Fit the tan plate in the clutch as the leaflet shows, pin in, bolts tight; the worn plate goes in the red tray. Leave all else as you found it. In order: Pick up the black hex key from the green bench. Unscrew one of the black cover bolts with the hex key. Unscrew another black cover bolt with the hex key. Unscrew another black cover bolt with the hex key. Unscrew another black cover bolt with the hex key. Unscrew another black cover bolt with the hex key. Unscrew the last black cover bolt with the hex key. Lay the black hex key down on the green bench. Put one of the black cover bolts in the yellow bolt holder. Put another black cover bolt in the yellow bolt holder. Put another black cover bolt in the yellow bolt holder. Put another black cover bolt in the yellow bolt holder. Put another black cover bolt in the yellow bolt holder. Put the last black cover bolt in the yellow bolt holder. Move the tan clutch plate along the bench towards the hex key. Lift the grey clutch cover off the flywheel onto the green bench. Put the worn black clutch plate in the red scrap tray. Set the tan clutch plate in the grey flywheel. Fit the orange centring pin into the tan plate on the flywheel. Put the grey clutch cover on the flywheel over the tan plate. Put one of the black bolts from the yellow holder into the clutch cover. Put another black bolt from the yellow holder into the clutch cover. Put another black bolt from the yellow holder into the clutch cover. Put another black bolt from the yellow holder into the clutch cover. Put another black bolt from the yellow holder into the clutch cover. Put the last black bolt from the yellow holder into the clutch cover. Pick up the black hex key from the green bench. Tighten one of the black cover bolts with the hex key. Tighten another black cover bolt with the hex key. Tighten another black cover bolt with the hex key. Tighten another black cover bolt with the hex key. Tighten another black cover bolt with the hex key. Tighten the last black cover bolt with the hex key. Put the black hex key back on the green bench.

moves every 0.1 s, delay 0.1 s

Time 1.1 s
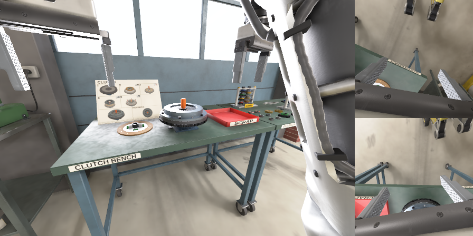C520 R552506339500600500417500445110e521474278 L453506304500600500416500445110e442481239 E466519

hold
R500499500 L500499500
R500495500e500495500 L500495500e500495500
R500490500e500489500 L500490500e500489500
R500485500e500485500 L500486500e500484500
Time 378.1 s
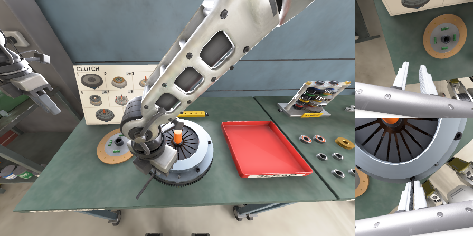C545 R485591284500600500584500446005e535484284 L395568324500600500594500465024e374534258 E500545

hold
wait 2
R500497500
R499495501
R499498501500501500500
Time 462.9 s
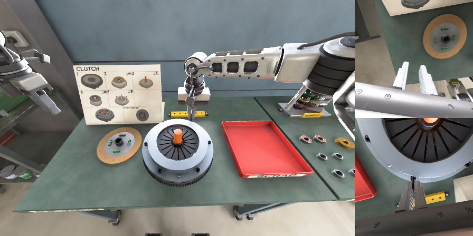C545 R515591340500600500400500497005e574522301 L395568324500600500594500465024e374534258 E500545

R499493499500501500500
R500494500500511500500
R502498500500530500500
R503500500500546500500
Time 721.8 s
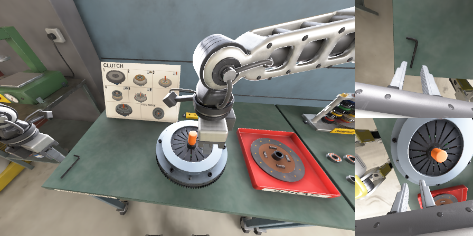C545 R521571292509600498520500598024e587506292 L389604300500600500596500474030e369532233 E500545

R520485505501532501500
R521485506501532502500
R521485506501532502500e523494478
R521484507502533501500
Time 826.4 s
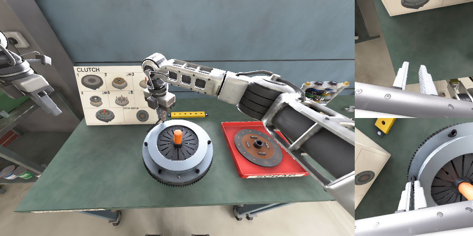C545 R484591337500600500581500441005e548540304 L395569324500600500594500465024e374532257 E500545

R500499499500487501500
R500501500500490500500
R500502500
R500502500
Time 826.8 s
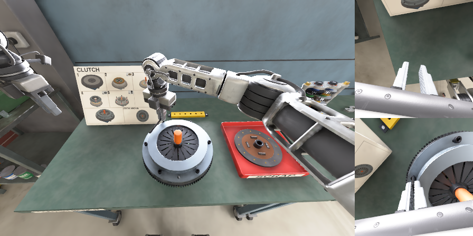C545 R484591337500600500588500452005e548540304 L395569324500600500594500465024e374532257 E500545

R500503500
hold
R500504500
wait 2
R500501499
R499499498500499501500
R499499499500492501500
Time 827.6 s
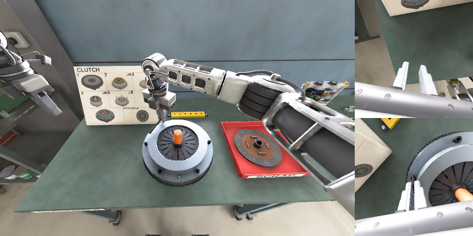C545 R484591337500600500588500452005e548540304 L395569324500600500594500465024e374532257 E500545

R500499499500487500500
R501501500500490500500
R500502500
R500503500
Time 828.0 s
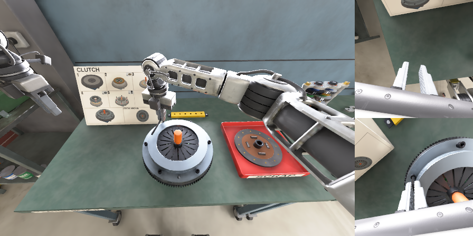C545 R484591336499600500593500465005e549540304 L395569324500600500594500465024e374532257 E500545

R500504500
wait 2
R500501500
R500499500500499500500
R500498500500493500500
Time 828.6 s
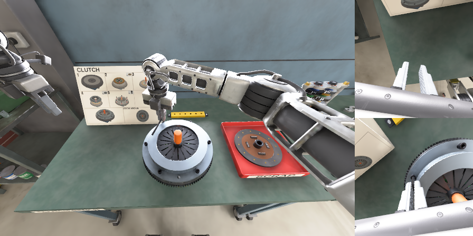C545 R484591336499600500594501465005e549540304 L395569324500600500594500465024e374532257 E500545

R501499500500487500500
R501501500500490500500
R500502500
R500503499
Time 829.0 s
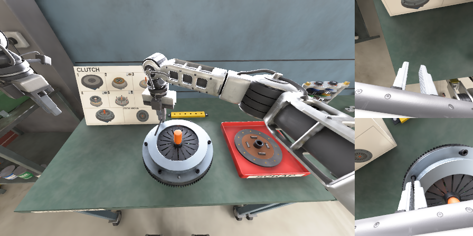C545 R484591336499600500597501478005e549540304 L395569324500600500594500465024e374532257 E500545

R500504500
hold
hold
hold
R500501500
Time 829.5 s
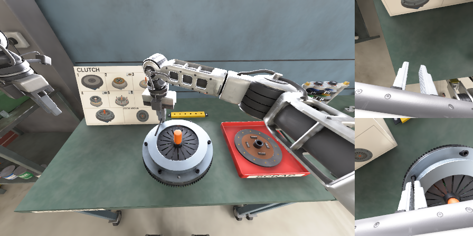C545 R484591336499600500597501478005e549540304 L395569324500600500594500465024e374532257 E500545

R500499500499499500500
R501499499499492500500
R501499499500486500500
R501501500500490500500
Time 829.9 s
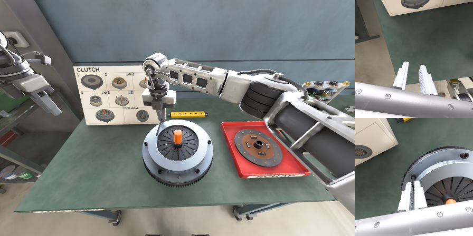C545 R485591336499600500599500489005e549540304 L395569324500600500594500465024e374532257 E500545

R500502501
R500503500
R500503500
R500504500
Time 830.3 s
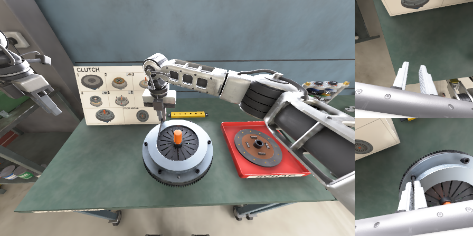C545 R485591336499600500600501491005e549540304 L395569324500600500594500465024e374532257 E500545

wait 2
R500501500
R500498500500499500500
R500498500500492500500
R501499500500487500500
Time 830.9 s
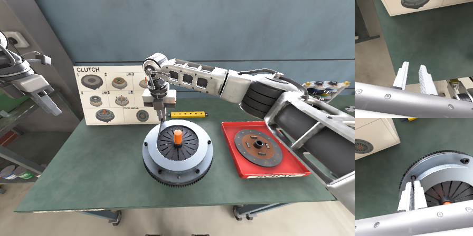C545 R485591336499600499600501497005e549539304 L395569324500600500594500465024e374532257 E500545

R501501500500490500500
R500502500
R500503500
R500503500
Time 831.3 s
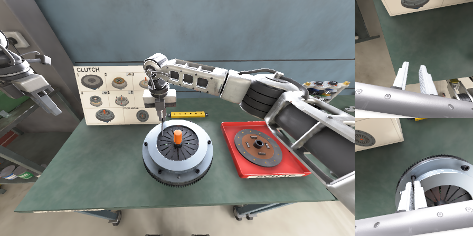C545 R485591336500600499600501505005e549540304 L395569324500600500594500465024e374532257 E500545

R500503500
hold
hold
R498501500500525500500
R497500501500550500500
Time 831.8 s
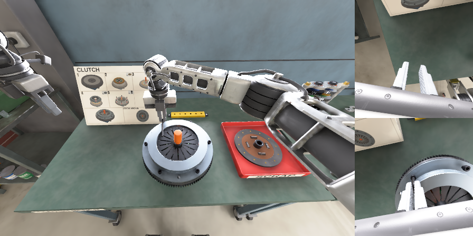C545 R485592336500600500600500501005e549540304 L395569324500600500594500465024e374532257 E500545

R496500502500558500500
R497500503500558500500
R497500503500559500500
R498500504500555500500
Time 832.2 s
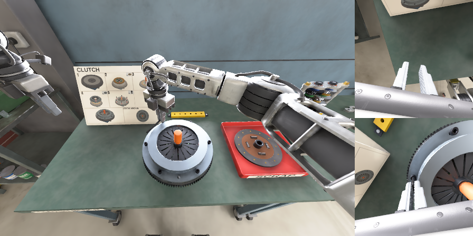C545 R484592337500600500565500424005e547541303 L395569324500600500594500465024e374532257 E500545

R499496502500532500500
R500492501500504500500
R500493499501475500500
R501498497500453500500
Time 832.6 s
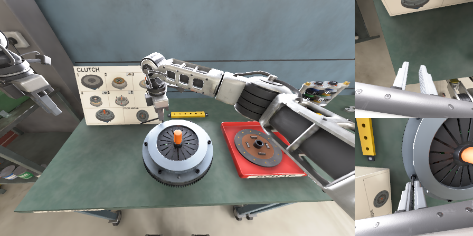C545 R483590338500600500533500406005e546541303 L395569324500600500594500465024e374532257 E500545

R503501497500443500500
R503501498500442500500
R503500499500442500500
R503500499500442500500
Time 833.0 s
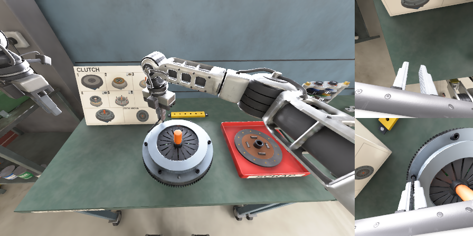C545 R484590336500600500594500467005e548539304 L395569324500600500594500465024e374532257 E500545

R504500500500441500500
R504500501500441500500
R503500502500442501500
R503501502500442500500
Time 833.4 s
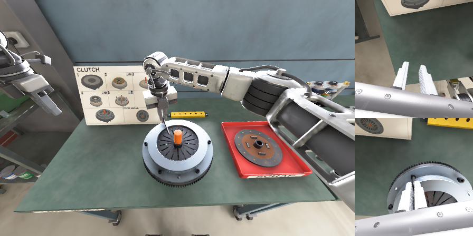C545 R486590337500600500585500552005e550537304 L395569324500600500594500465024e374532257 E500545

R502501503500442500500
R501500503500442500500
R501500503500441500500
R500500503500441500500
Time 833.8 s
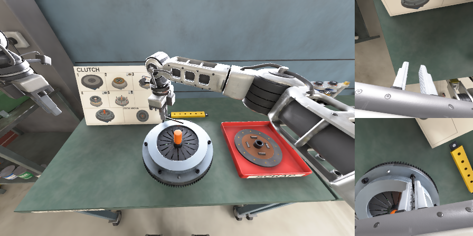C545 R487590338500600500514500599005e550536304 L395569324500600500594500465024e374532257 E500545

R499500504500442500500
R498500504500442500500
R498500503500441500500
R497500502500441500500
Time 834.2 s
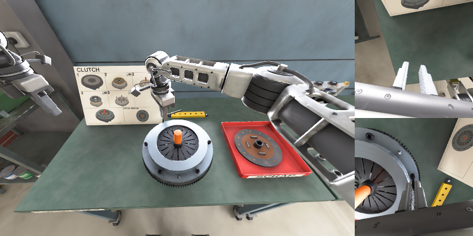C545 R486590339500600500433500574005e549535304 L395569324500600500594500465024e374532257 E500545

R497500501500442500500
R496501500500442500500
R496501500500441500500
R497500500500441500500
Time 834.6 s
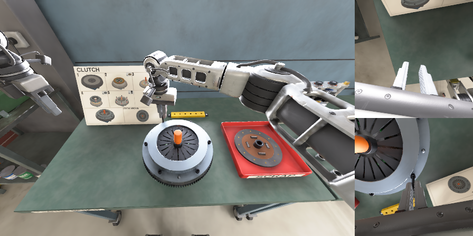C545 R485591340500600500400500495005e547535304 L395569324500600500594500465024e374532257 E500545

R497500499501442500500
R497500498501446500500
R499500499500466500500
R500500500500488500500
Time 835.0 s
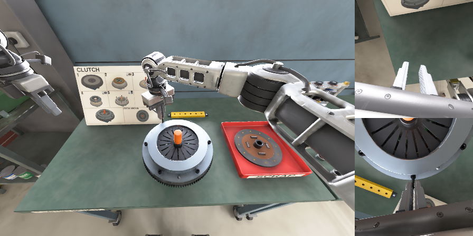C545 R483591339500600501431501428005e546534304 L395569324500600500594500465024e374532257 E500545

R500500500500498500500
hold
hold
R500501500499502500500
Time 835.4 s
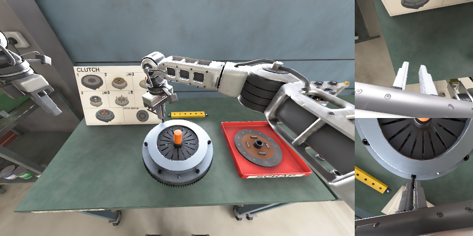C545 R483591339500600501439501421005e546534304 L395569324500600500594500465024e374532257 E500545

R500502499499504500500
R500503499500505500500
R500503500500505500500
hold
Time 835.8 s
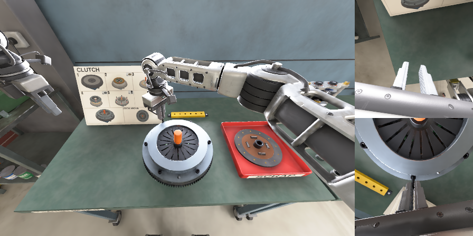C545 R484592339500600500434500425005e546535304 L395569324500600500594500465024e374532257 E500545

R499501500500501501500
hold
hold
R501501501500525500500
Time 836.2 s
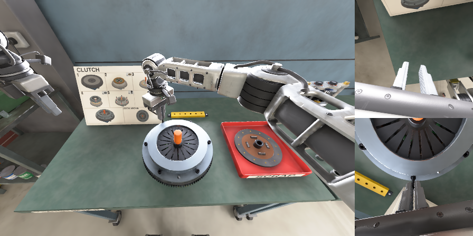C545 R483592339500600500433500426005e546535304 L395569324500600500594500465024e374532257 E500545

R502501502500550500500
R503501501500558500500e503505500
R503500501500558501500
R503500500500559501500
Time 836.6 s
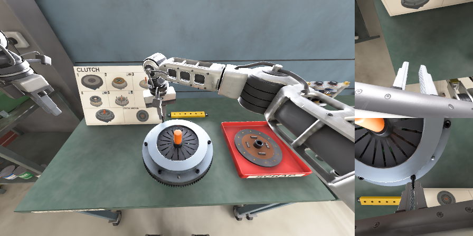C545 R485592340500600500401500486005e547536304 L395569324500600500594500465024e374532257 E500545

R503500499500559500500
R503500498500559500500
R502500498499559501500
R502500497499559501500
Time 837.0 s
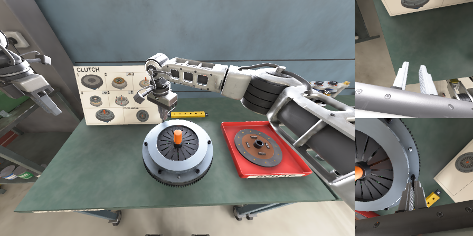C545 R486592339500600500435500576005e549537304 L395569324500600500594500465024e374532257 E500545

R501500497500559500500
R500500496500559500500
R499500496500559500500
R499500497500559500500
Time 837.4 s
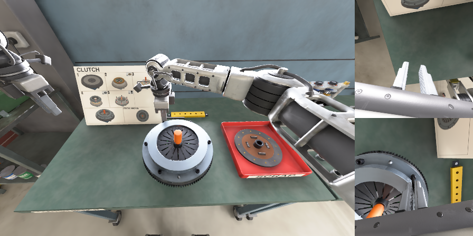C545 R487592338500600501518499598005e550537304 L395569324500600500594500465024e374532257 E500545

R498500497500559500500e499507499
R497500497500559501500
R497500498500559501500
R497500499500559501500
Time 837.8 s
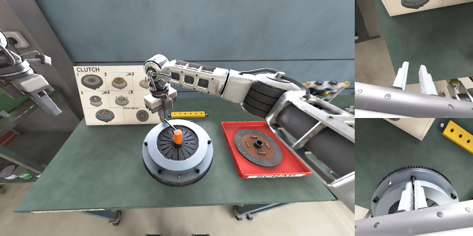C545 R486592336500600501588499548005e550540304 L395569324500600500594500465024e374532257 E500545

R496500499500559500500
R496500500500559500500
R496500501500559501500
R497500502500559501500
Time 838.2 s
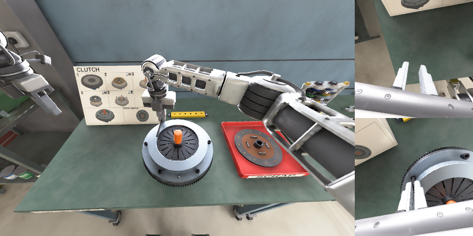C545 R484592336501600500592500461005e548541304 L395569324500600500594500465024e374532257 E500545

R497500502500559500500
R497500503500558500500
R498500503500554501500
R499496502500532501500
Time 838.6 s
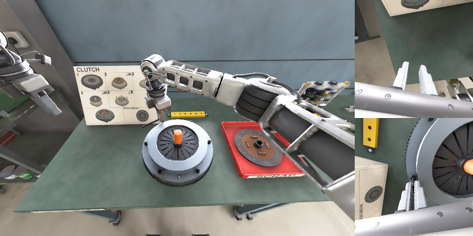C545 R483592337500600500531500405005e546542303 L395569324500600500594500465024e374532257 E500545

R500492500500505500500
R500493499500475500500
R501498497500452500500
R503501498500443500500
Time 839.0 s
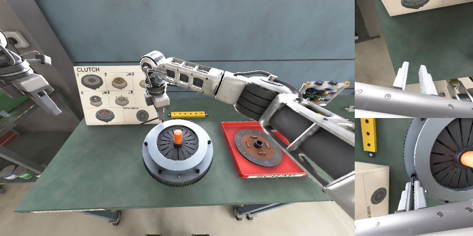C545 R483590337500600500548500412005e546541303 L395569324500600500594500465024e374532257 E500545

R503500498500442500500
R503500498500442500500
R504501499500442500500
R504501500500442500500
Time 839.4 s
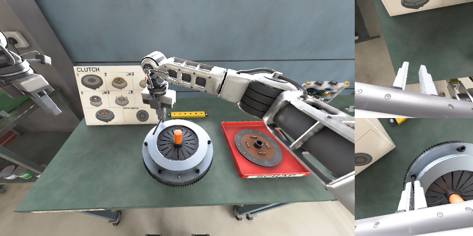C545 R485590336500600500600500491005e549539304 L395569324500600500594500465024e374532257 E500545

R503500501500442500500
R503500502500442500500
R503500502500442500500
R503500502500442500500
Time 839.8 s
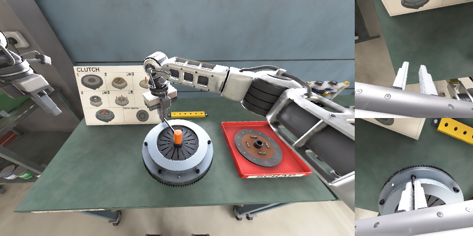C545 R486590337501600500570500571005e550538304 L395569324500600500594500465024e374532257 E500545

R502500503500441501500
R500500503500441501500
R500500504501442500500
R499500503501442500500
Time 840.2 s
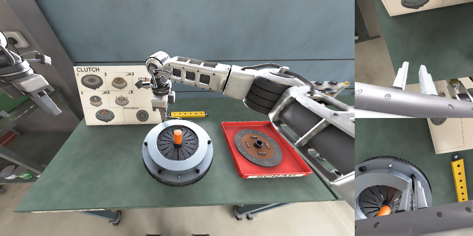C545 R487590338500600501490499599005e550536304 L395569324500600500594500465024e374532257 E500545

R498500503500441500500
R498501503500441500500
R498501503500442500500
R497500501500442500500
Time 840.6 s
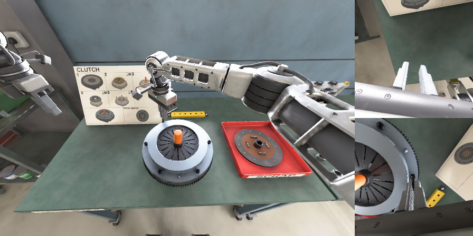C545 R486590339499600500416499555005e549536304 L395569324500600500594500465024e374532257 E500545

R496500501500441500500
R496500500501441500500
R497500499501442500500
R498500499500442500500
